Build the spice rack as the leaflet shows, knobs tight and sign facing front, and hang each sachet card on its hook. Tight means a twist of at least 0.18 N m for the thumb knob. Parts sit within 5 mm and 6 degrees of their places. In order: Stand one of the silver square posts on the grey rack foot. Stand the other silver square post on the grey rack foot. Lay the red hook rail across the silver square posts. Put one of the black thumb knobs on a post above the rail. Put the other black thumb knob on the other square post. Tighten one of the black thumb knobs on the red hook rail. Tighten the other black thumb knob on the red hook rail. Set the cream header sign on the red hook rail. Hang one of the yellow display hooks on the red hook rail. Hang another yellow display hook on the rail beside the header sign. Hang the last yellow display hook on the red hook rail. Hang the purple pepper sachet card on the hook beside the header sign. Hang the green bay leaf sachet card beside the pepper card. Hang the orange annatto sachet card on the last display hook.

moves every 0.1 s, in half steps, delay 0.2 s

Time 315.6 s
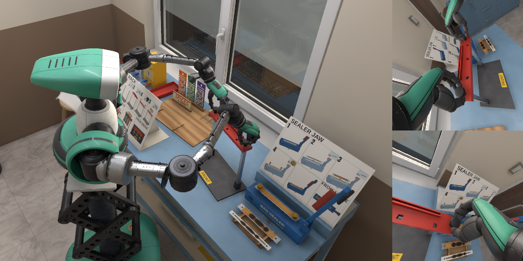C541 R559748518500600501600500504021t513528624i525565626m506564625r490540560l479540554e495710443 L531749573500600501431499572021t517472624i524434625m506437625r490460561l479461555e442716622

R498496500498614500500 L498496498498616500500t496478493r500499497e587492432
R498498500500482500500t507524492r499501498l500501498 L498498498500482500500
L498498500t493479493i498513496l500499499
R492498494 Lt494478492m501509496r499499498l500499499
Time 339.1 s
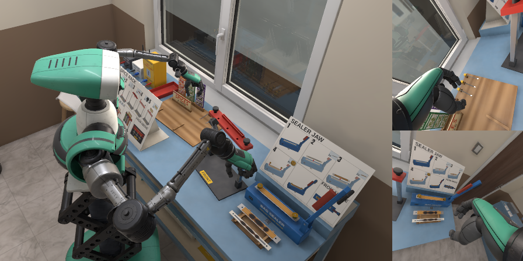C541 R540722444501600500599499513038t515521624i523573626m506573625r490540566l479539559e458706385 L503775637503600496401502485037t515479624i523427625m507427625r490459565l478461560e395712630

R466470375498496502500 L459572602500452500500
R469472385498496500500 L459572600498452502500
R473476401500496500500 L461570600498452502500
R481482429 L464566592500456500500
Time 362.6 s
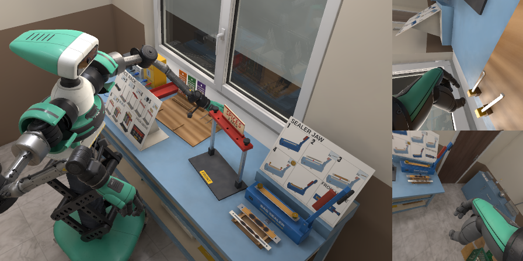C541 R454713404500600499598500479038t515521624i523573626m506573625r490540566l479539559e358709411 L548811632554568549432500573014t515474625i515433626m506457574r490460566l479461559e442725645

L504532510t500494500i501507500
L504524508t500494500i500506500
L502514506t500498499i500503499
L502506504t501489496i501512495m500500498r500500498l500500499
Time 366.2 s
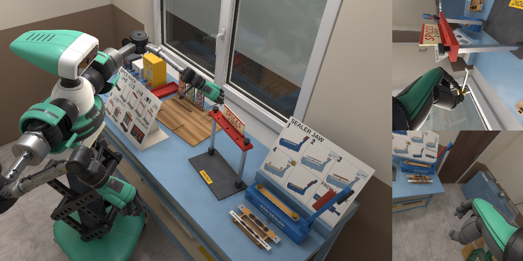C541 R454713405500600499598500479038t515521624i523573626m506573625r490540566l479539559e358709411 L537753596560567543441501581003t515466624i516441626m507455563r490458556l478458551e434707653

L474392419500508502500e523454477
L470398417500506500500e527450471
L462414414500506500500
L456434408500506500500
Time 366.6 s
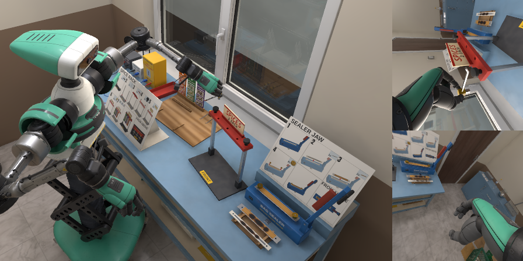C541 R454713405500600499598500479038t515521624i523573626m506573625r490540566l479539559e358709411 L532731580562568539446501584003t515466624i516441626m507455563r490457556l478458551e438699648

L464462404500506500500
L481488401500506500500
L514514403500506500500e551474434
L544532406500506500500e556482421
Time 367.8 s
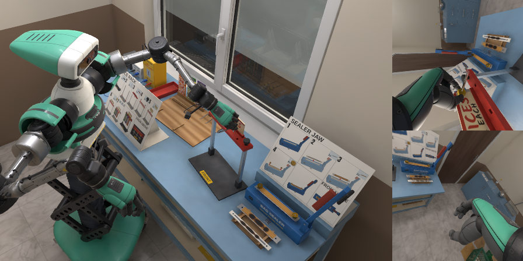C541 R454713404500600499598500479038t515521624i523573626m506573625r490540566l479539559e358709411 L549741527565569532456500590003t514466624i516441626m507455563r490457556l478458551e464695606

L504510502
L500504502
hold
hold
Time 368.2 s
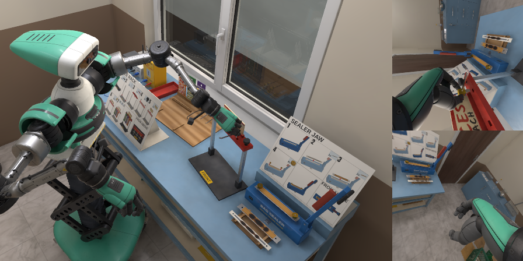C541 R454713405500600499598500479038t515521624i523573626m506573625r490540566l479539559e358709411 L551744526566568531456501590003t514466624i516441626m507455563r490457556l478458551e465697604

hold
hold
hold
L498500502
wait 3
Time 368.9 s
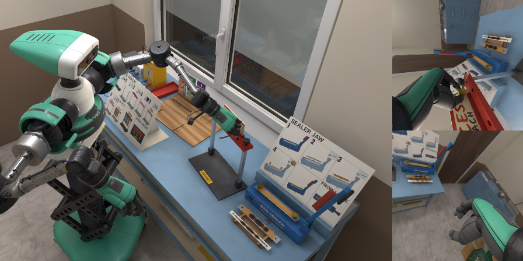C541 R454713404500600499598500479038t515521624i523573626m506573625r490540566l479539559e358709411 L550744526566568531456501590003t514466624i516441626m507455563r490457556l478458551e465697605

L500500502
L502502502
L502504502498498500500
L504508502
L504510502498496500500t504476491
L502510502
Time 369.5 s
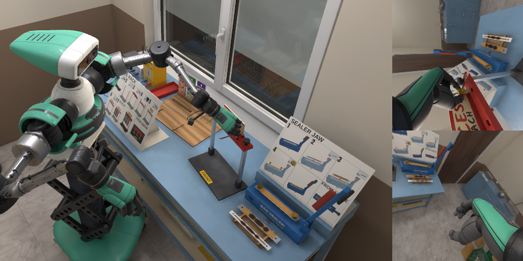C541 R454713405500600499598500479038t515521624i523573626m506573625r490540566l479539559e358709411 L551745527566569531456502590003t514466624i516441626m507455563r490457556l478458551e465698605

L500510500498498500500
L500510500
L500510500
L500512500
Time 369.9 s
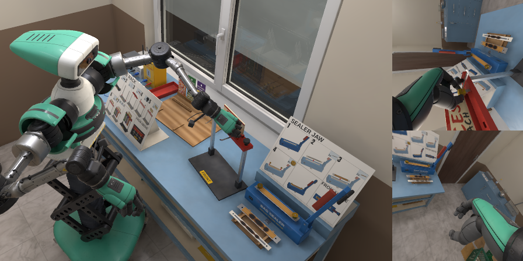C541 R454713404500600499598500479038t515521624i523573626m506573625r490540566l479539559e358709411 L551747527565569531454503589003t515466624i516441625m507455563r490457556l478458551e466699604

L500512500
L500512500
L500508500
L500506500
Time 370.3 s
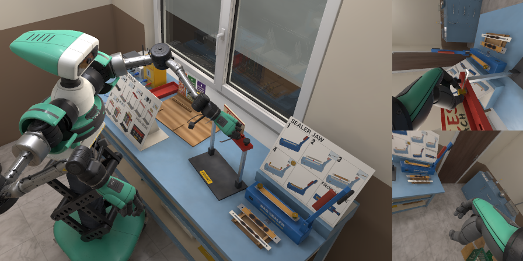C541 R454713404500600499598500479038t515521624i523573626m506573625r490540566l479539559e358709411 L551750527565569531454503589003t515466624i516441625m507455563r490457556l478458551e466700604

L500504500
hold
hold
hold
L500502502t502487496i502514495
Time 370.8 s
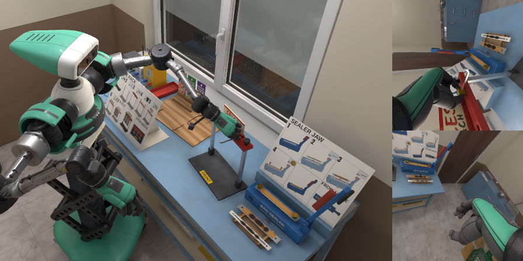C541 R454713404500600499598500479038t515521624i523573626m506573625r490540566l479539559e358709411 L551751527565569531454503589004t514467624i516441626m507455563r490457556l478458551e466701604

L500500502t501500500i500501500
L500498502t500501500i500499500
L500496500t500502500i500499500
L498492500t500502500i500498500
L494484498t500502500
L486474503t500507500i499492499m500501504r500501504l501502502
L478464511t501506500r500501503l500501503
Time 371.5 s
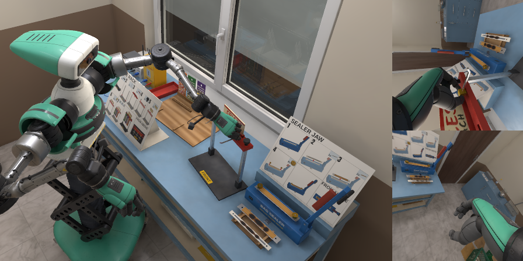C541 R454713404500600499598500479038t515521624i523573626m506573625r490540566l479539559e358709411 L551749527565569531454503589008t514469624i515438626m507455563r490457556l478458551e466700604

L469458531500498500500t501504500i500495500m500501508r500502507l501502506e484470539
L458452552500496500500m500500505r500501504l500500504
L450450578500494500500l500501502
L444454595502494502500m500500502r500500502l500500502
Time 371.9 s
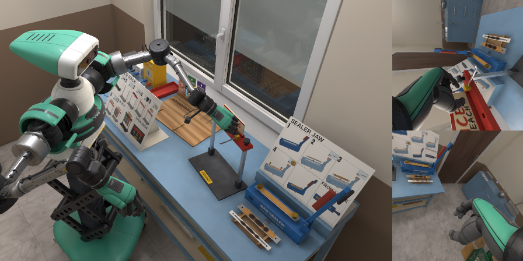C541 R454713404500600499598500479038t515521624i523573626m506573625r490540566l479539559e358708411 L545741532565569532453503588016t515475624i515431626m507457570r490459562l478460556e463695612

L443452605502494502500m500500502
L443454607502494502500r500500502
L447464607502494500500m500500502r500500502l501500501e434502589
L453482606502492502500m499500502l501500501
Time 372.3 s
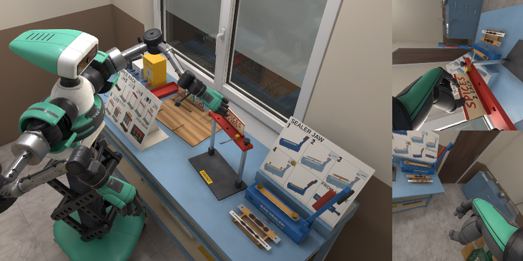C541 R454713405500600499598500479038t515521624i523573626m506573625r490540566l479539559e358708411 L534732552564569535450503587016t515475624i515432626m507456572r490459564l478460558e453693632

L463510606502492502500r500500502
L471534607502492502500l500501501
L481558609502494502500m500500501
L485570609502494502500
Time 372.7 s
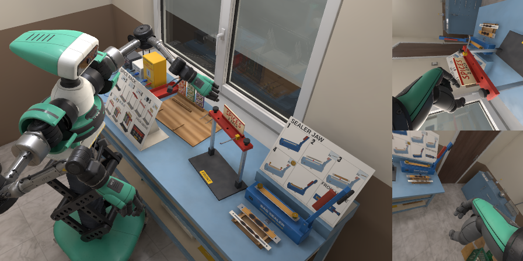C541 R454713404500600499598500479038t515521624i523573626m506573625r490540566l479539559e358709411 L526732574562568538446502584015t515475624i516432626m506457574r490459566l479460559e439699648

L487576607502494502500
L489578605500494500500
L495580600500494500500
L502586594502492500500
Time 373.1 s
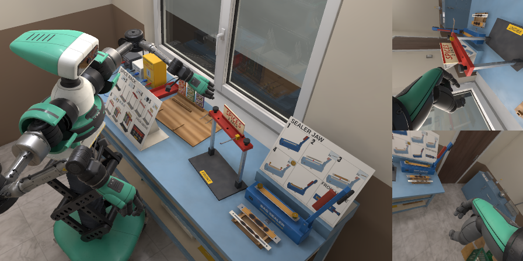C541 R454713405500600499598500479038t515521624i523573626m506573625r490540566l479539559e358709411 L523747595561568541443502582015t515475624i516432626m506457574r490459566l478461560e424711658

L512592584502492500500
L519598573500494500500
L525600569500494500500
L529602567502494500500
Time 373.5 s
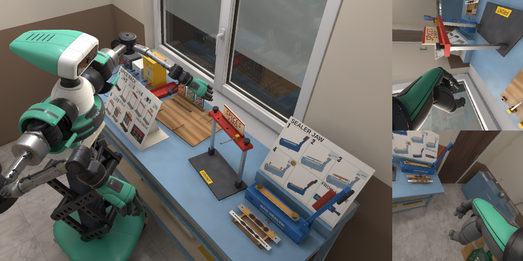C541 R454713405500600499598500479038t515521624i523573626m506573625r490540566l479539559e358709411 L525765613559568544439501579015t515475624i516432626m506457574r490459566l478461560e416715661

L531602567502494500500
L531602565500494500500
L531602565500494500500
L531600563500494498500
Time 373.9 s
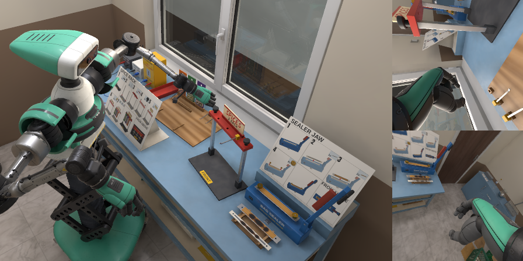C541 R454713405500600499598500479038t515521624i523573626m506573625r490540566l479539559e358709411 L530787627556568547436500577015t515475624i516432626m506457574r490459566l478461560e422716659

L527592557
L522580549500496498500
L518556535
L511534522
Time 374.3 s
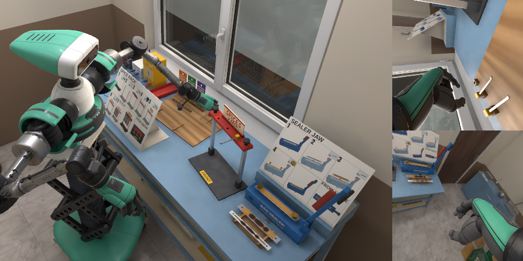C541 R454713405500600499598500479038t515521624i523573626m506573625r490540566l479539559e358709411 L536806639555568549434500575015t515475624i516432626m506457574r490459566l478461560e431720655

L506514510
L502504502500498500500
hold
hold
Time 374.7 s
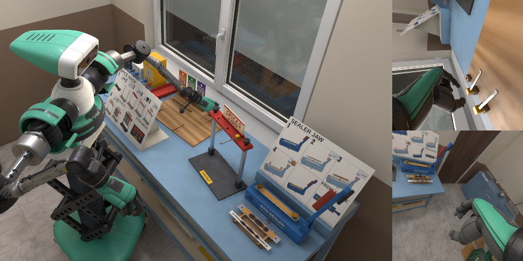C541 R454713405500600499598500479038t515521624i523573626m506573625r490540566l479539559e358709411 L537811642554568549433500574015t515475624i516432626m506457574r490459566l478461560e433723653

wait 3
L504512502t500495500i500506500
L508526506
L510534508502500498500t500495500i500507500
L510532510t500496500i500507500
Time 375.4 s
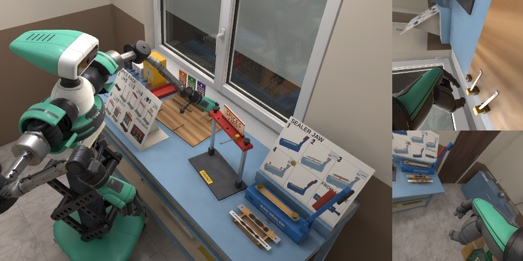C541 R454713405500600499598500479038t515521624i523573626m506573625r490540566l479539559e358709411 L538812642554568549432500574012t515473624i516434626m506457574r490459566l478461560e434724652

L506526506t500496500i501507500
L502516504t500496500i501507500
L500506502t500495498i501508497
Lt502485495i503516493m500500497r500500497l501499498
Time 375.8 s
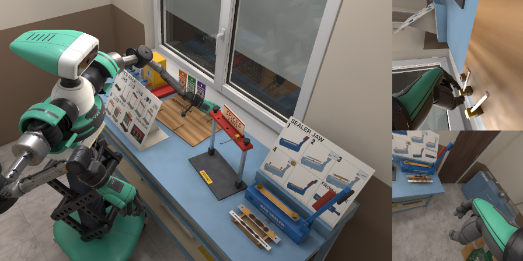C541 R454713405500600499598500479038t515521624i523573626m506573625r490540566l479539559e358709411 L539818643554567550432500574005t515469625i516441627m506457574r490459566l478461560e436729650

Lt503477491i504525488
Lt503475490i505526488m500500497r500500497l501499497
L500492500m500500497r500500497
L498482500m500500497l501500498
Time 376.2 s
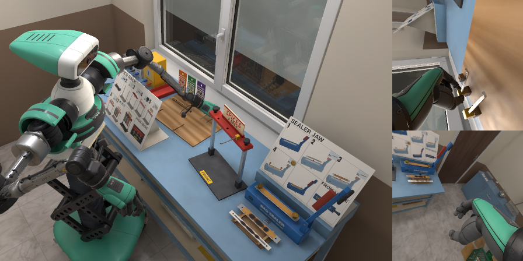C541 R454713404500600499598500479038t515521624i523573626m506573625r490540566l479539559e358709411 L540819644554567550432500574003t515467624i518442626m506457572r490459564l479460558e436729650

L500466500m500500497r500500497l500500498
L500458500m500500497r500500497l500500498
L500454502
L498460500m500500497r500499497l500499498
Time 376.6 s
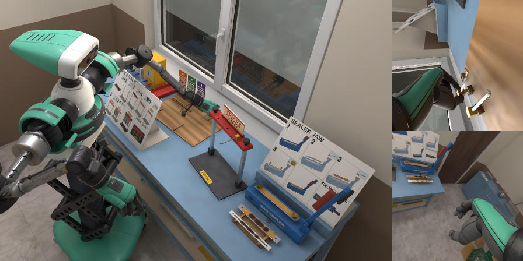C541 R454713405500600499598500479038t515521624i523573626m506573625r490540566l479539559e358709411 L539814644555567550432500574002t515467624i516442626m506456569r490460561l479460555e434725651

L498474500
Lm500500497r500499498l500499498
hold
Lm500499498r500499498l500499498
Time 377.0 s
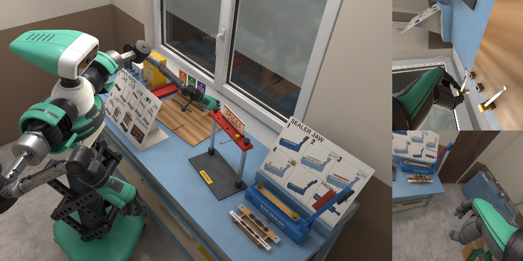C541 R454713405500600499598500479038t515521624i523573626m506573625r490540566l479539559e358709411 L539808644555567550432500574003t515467624i516442626m506456565r490459558l478459553e433722653

L500498498
L496490490500502500500
L491480478
L482462461500504502500
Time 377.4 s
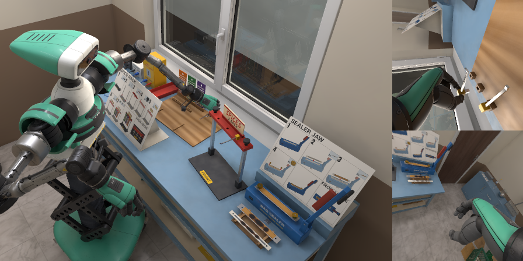C541 R454713405500600499598500479038t515521624i523573626m506573625r490540566l479539559e358709411 L539807643555567550433500574003t515467624i516442626m506455563r490458556l478458551e433722653

L473448441500504502500
L464432424500506502500
L460424412500506502500
L458418408500508502500
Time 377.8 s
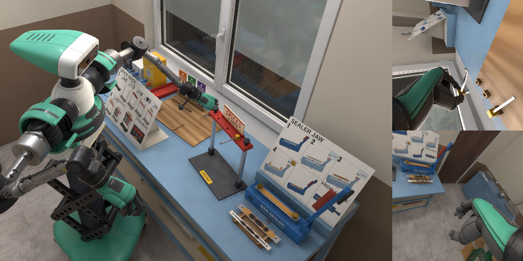C541 R454713405500600499598500479038t515521624i523573626m506573625r490540566l479539559e358709411 L534797632556567548435500576003t515467624i516442626m506455563r490458556l478458551e428717656

L458418408500508502500
L458418408500508502500
L460418408498506502500
L460418408498506502500
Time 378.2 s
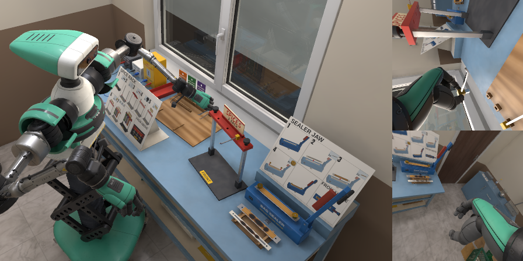C541 R454713405500600499598500479038t515521624i523573626m506573625r490540566l479539559e358709411 L526780613558568545439499579003t515467624i516442626m506455563r490458556l478458551e422715659

L460418408500508502500
L460418408500508502500
L460416408500506500500
L460416408500506500500e539474484
